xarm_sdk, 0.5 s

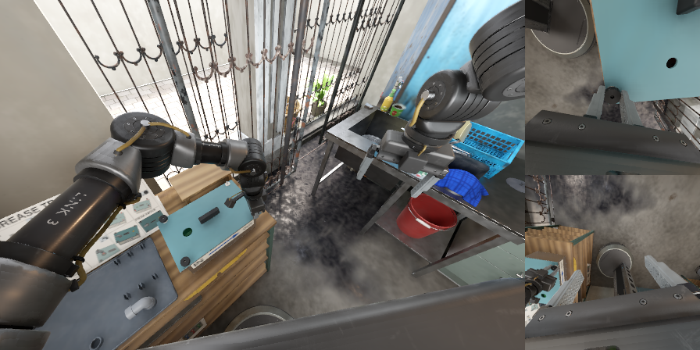R 358 -350 431, 0 0 -100, -58 -81 0, 110. L 488 -34 156, 0 0 -100, 98 21 0, 27. Base. Camera 128 -11 767, 66 -10 -74, -15 -99 0
right.set_servo_cartesian([357.7, -349.6, 431.4, 179.9, 0.2, -35.6])
right.set_gripper_position(850)
left.set_servo_cartesian([488.0, -33.7, 155.5, 179.8, 0.2, 101.9])
left.set_gripper_position(207)
base.move(0.0, 0.0, 0.0)

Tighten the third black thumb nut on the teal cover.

right.set_servo_cartesian([357.8, -350.4, 430.9, 179.9, 0.2, -35.7])
left.set_servo_cartesian([487.2, -34.7, 155.3, 179.8, 0.2, 35.9])
left.set_gripper_position(0)
base.move(0.0, 0.1, 0.0)
